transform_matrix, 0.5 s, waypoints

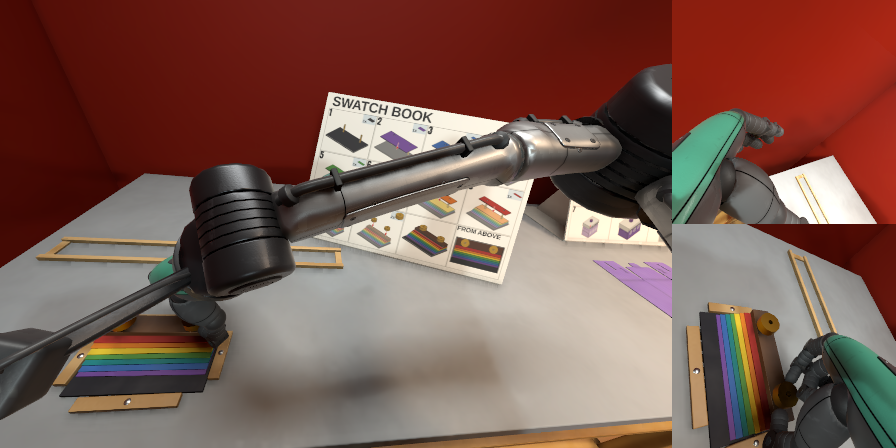R 452 47 23, 0 -2 -100, 80 60 -1, 16, tips 17 25 106, 17 69 108, 6 44 74, -10 41 66, -21 39 59. L 238 328 386, 80 -49 -36, -48 -87 10, 96, tips 15 12 123, 21 -106 124, 4 -106 125, -13 -107 122, -28 -104 102. Base. Head -20 14. Camera 256 -32 309, 75 -33 -57, -32 -94 13
right matrix: -0.597 0.802 0.000 0.452 0.802 0.597 -0.017 0.047 -0.014 -0.010 -1.000 0.023; gripper: 0.016; thumb: 0.017 0.025 0.106; index: 0.017 0.069 0.108; middle: 0.006 0.044 0.074; ring: -0.010 0.041 0.066; little: -0.021 0.039 0.059
left matrix: 0.365 -0.484 0.796 0.238 -0.093 -0.869 -0.486 0.328 0.926 0.103 -0.362 0.386; gripper: 0.096; thumb: 0.015 0.012 0.123; index: 0.021 -0.106 0.124; middle: 0.004 -0.106 0.125; ring: -0.013 -0.107 0.122; little: -0.028 -0.104 0.102
base: 0.000 0.000 0.000
head: -0.350 0.250

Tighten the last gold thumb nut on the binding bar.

right matrix: -0.996 0.094 0.003 0.455 0.094 0.996 -0.005 0.050 -0.003 -0.004 -1.000 0.021; thumb: 0.017 0.025 0.107; index: 0.018 0.069 0.108; middle: 0.006 0.043 0.074
left matrix: 0.368 -0.481 0.795 0.238 -0.095 -0.870 -0.483 0.329 0.925 0.102 -0.366 0.386
head: -0.348 0.250
